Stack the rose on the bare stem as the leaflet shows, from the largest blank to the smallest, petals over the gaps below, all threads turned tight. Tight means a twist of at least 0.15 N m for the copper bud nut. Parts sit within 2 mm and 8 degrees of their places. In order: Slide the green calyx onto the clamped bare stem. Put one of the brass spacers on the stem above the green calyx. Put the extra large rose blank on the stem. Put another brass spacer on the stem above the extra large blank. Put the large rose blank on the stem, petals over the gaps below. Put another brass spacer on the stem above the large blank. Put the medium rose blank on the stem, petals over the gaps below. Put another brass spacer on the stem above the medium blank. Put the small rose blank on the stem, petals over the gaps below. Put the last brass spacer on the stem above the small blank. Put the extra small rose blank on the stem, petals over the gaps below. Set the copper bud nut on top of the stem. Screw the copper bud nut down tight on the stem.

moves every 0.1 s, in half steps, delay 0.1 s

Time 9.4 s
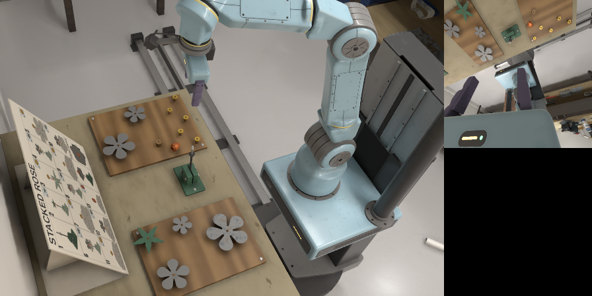C551 R511697456493600504478495597072e594659462

hold
R504498493496498507500
R511494483494496517500
R516490477489492526500
R513494475487490529500
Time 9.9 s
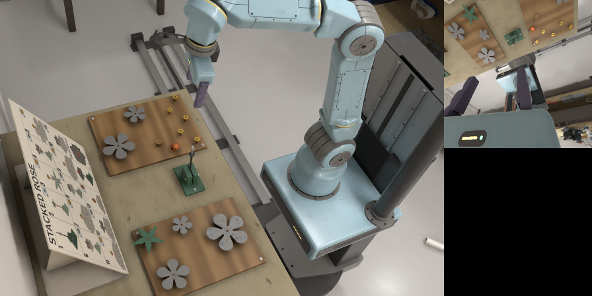C551 R512696454485599500476496597072e598658463

R512500477488490532500
R512502477488492532500
R512504477486492531500
R511506479486490531500
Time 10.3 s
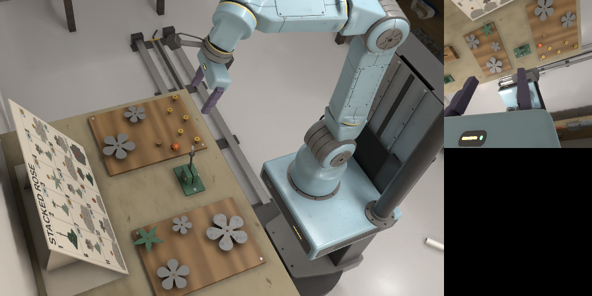C551 R515696449462592489470499595072e612657468

R510508480486490531500
R510510480486490531500
R510512480489490530500
R510512480488490532500
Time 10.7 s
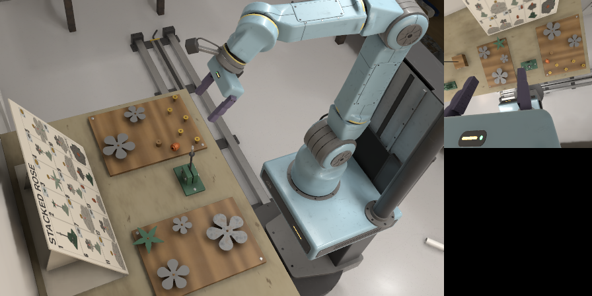C551 R517698444444579477463501593072e624658474

R509514482488492528500
R511518483491494522500
R509514487494496515500
R505506496
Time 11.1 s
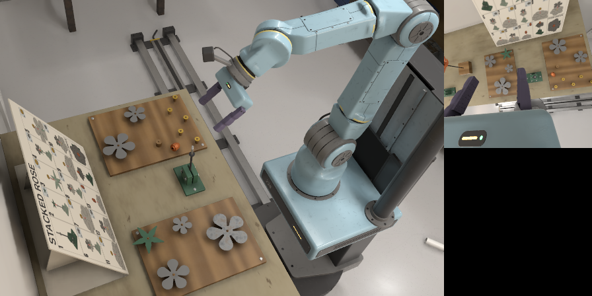C551 R519701440431566469459500591072e631659478

hold
hold
hold
R500504500
R500514500e499514497
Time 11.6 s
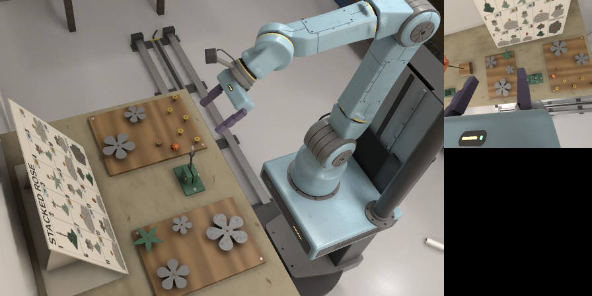C551 R520702440430564468458500591072e632660479

R500526500e501528498
R500538500e501538498
R500548500e498540499
R500552500e498540499
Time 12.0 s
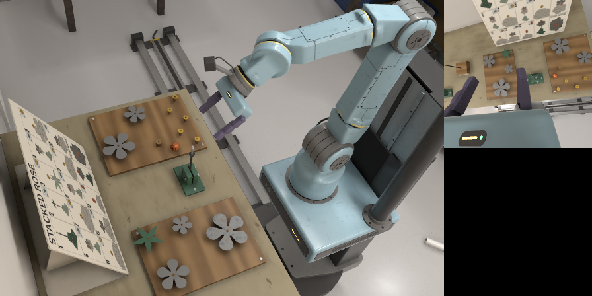C551 R520708440430564468458500591072e632664479

R500544500e500540500
R500540500e500542500
R500540500e500542500
R500540500e500542500
